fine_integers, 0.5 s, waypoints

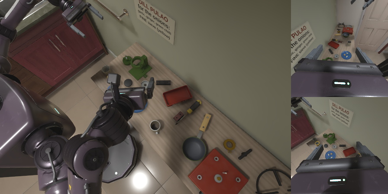R 387 -248 483, 70 43 -57, 60 -79 14, 110. L 508 136 419, 3 -93 -36, -100 0 -8, 110. Base. Camera 255 -478 952, 23 33 -92, 64 -76 -11
38732,-24830,48334,-24668,-9259,-13602,11000,50821,13598,41915,14524,-15255,10842,11000,0,0,0

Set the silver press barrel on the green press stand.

38807,-25868,48144,-24612,-9188,-13606,11000,50893,12615,42015,14580,-15308,10789,11000,772,-9371,214
